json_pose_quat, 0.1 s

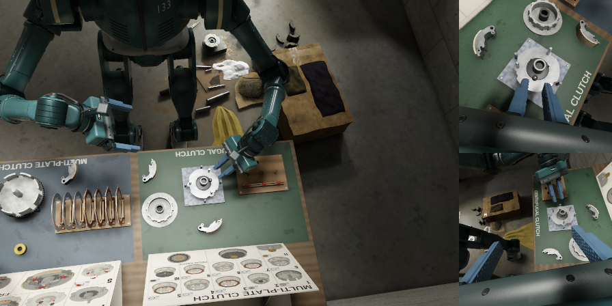R 424 -50 1107, -8 74 -67, 99 12 2, 110. L 497 200 909, 22 -56 -80, -93 -37 0, 22. Base. Camera 870 35 2036, -35 17 -92, 13 98 13
{"right": {"position": [0.424, -0.050, 1.107], "rotation": [0.300, -0.603, -0.686, -0.275], "gripper": 0.110}, "left": {"position": [0.497, 0.200, 0.909], "rotation": [0.178, 0.784, -0.534, 0.263], "gripper": 0.022}, "base": [0.000, 0.000, 0.000]}

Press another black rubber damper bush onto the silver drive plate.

{"left": {"position": [0.487, 0.225, 0.909], "rotation": [0.148, 0.827, -0.478, 0.256]}}
